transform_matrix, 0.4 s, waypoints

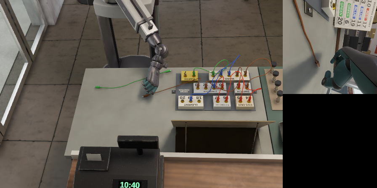R 594 219 45, 31 -70 -64, 91 40 0, 12, tips 18 26 104, 18 69 105, 6 36 86, -8 31 78, -18 32 70. Base. Camera 1809 494 1484, -63 -15 -76, -13 99 -9
matrix: -0.257 0.915 0.311 0.594 0.585 0.404 -0.703 0.219 -0.769 0.001 -0.639 0.045; gripper: 0.012; thumb: 0.018 0.026 0.104; index: 0.018 0.069 0.105; middle: 0.006 0.036 0.086; ring: -0.008 0.031 0.078; little: -0.018 0.032 0.070
base: 0.000 0.000 0.000

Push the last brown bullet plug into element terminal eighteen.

matrix: -0.281 0.900 0.333 0.598 0.576 0.435 -0.691 0.215 -0.767 -0.002 -0.641 0.007; gripper: 0.003; thumb: 0.018 0.030 0.103; index: 0.018 0.064 0.103; middle: 0.006 0.036 0.085; ring: -0.009 0.031 0.077
